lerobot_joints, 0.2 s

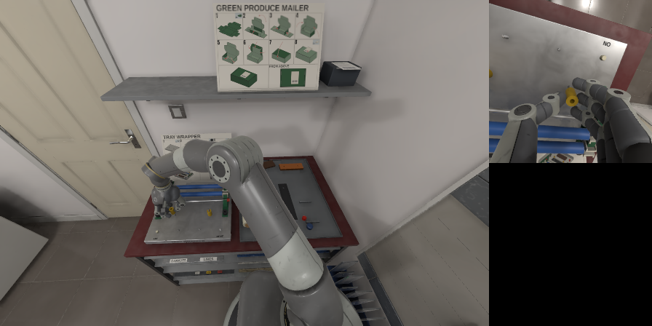R joints -41 47 24 82 -33 59 -56, 404 561 99, -3 10 -99, -30 95 11, 17, tips 0 -19 175, 30 12 176, 0 21 179, -30 11 176. Torso joints 763. Base. Camera 22 165 816, 72 7 -69, 10 -99 0
{"j1.pos": -40.5, "j2.pos": 47.0, "j3.pos": 24.5, "j4.pos": 82.1, "j5.pos": -32.8, "j6.pos": 59.3, "j7.pos": -55.7, "grip.pos": 11, "thumb_x.pos": 0.0, "thumb_y.pos": -19.0, "thumb_z.pos": 175.1, "index_x.pos": 30.3, "index_y.pos": 11.7, "index_z.pos": 176.2, "middle_x.pos": 0.0, "middle_y.pos": 21.1, "middle_z.pos": 178.5, "ring_x.pos": -30.3, "ring_y.pos": 11.5, "ring_z.pos": 176.0, "t1.pos": 762.8, "forward.pos": 0.0, "left.pos": 0.0, "turn_left.pos": 0.0}

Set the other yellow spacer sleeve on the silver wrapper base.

{"j1.pos": -40.5, "j2.pos": 47.3, "j3.pos": 24.4, "j4.pos": 82.4, "j5.pos": -32.8, "j6.pos": 58.5, "j7.pos": -55.4, "grip.pos": 1, "thumb_x.pos": 0.0, "thumb_y.pos": -11.5, "thumb_z.pos": 172.6, "index_x.pos": 30.3, "index_y.pos": 12.4, "index_z.pos": 176.3, "middle_x.pos": 0.0, "middle_y.pos": 7.3, "middle_z.pos": 173.6, "ring_x.pos": -30.3, "ring_y.pos": 12.2, "ring_z.pos": 176.1, "t1.pos": 762.8, "forward.pos": 0.0, "left.pos": 0.0, "turn_left.pos": 0.0}
